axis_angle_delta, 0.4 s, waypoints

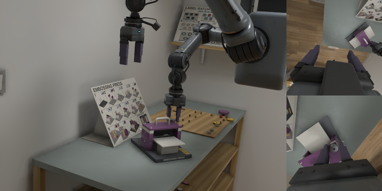R 390 -63 988, 1 0 -100, -82 -58 0, 34. L 432 315 1300, 0 0 -100, 0 -100 0, 94. Base. Camera -181 1391 1459, 44 -87 -23, -88 -47 8

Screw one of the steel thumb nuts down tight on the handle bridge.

right rotation: -0.02 0.00 1.00 54.0
left position: 0.0 0.0 0.0
base: -0.1 0.0 0.0
